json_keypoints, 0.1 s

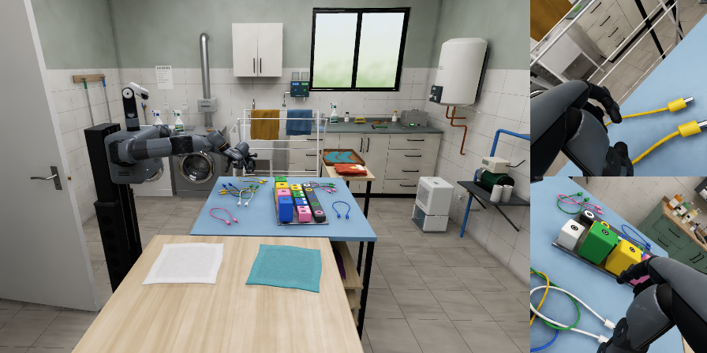R 553 112 180, 0 1 -100, 100 -10 0, 71, tips 17 -13 122, 29 105 124, 6 44 75, -13 40 67. L 595 418 65, 1 0 -100, -21 -98 0, 14, tips 17 -25 108, 26 -67 109, 6 -44 75, -13 -41 67. Base. Camera 820 -1503 736, -6 94 -34, 100 7 0
{"right": {"points": [552.4, 111.1, 300.4, 507.7, 116.8, 180.2, 598.2, 108.1, 180.6], "thumb": [16.9, -13.0, 121.9], "index": [29.0, 105.0, 123.5], "middle": [5.6, 43.9, 74.9], "ring": [-13.1, 40.2, 66.6]}, "left": {"points": [593.9, 417.9, 184.9, 591.0, 400.9, 64.9, 598.0, 434.2, 64.9], "thumb": [17.5, -25.3, 107.7], "index": [25.8, -67.3, 108.7], "middle": [5.6, -44.2, 74.9], "ring": [-13.1, -40.6, 66.8]}, "base": [0.0, 0.0, 0.000]}

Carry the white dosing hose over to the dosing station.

{"right": {"points": [552.4, 111.1, 300.4, 507.8, 116.8, 180.3, 598.1, 108.2, 180.6], "thumb": [16.8, -12.7, 121.9], "index": [29.1, 105.0, 123.5], "middle": [5.6, 43.7, 75.0], "ring": [-13.0, 40.2, 66.5]}, "left": {"points": [613.7, 403.7, 164.1, 610.2, 386.7, 44.2, 618.1, 419.6, 44.0], "thumb": [17.4, -25.4, 107.7], "index": [25.8, -67.7, 108.7], "middle": [5.6, -43.7, 75.0], "ring": [-13.1, -40.7, 66.8]}}
